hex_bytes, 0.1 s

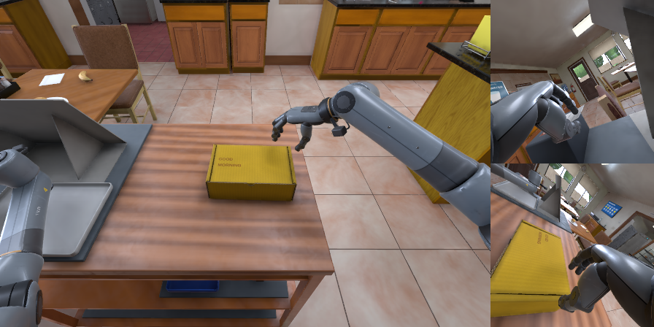R 127 421 516, -18 98 9, -85 -21 49, 55, tips 17 11 124, 27 83 125, 6 82 124, -16 83 121. L -769 451 355, -69 73 -3, 70 67 24, 4, tips 17 -32 122, 25 -61 123, 6 -44 74, -13 -40 66. Base. Head 0 45. Camera 1398, 0 71 71, 100 0 0

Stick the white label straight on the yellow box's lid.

8008008008008008006CF8008008008008008008008008008008008007FB7F3813800800800DE7800800800800800800800800800800800800800800800800800
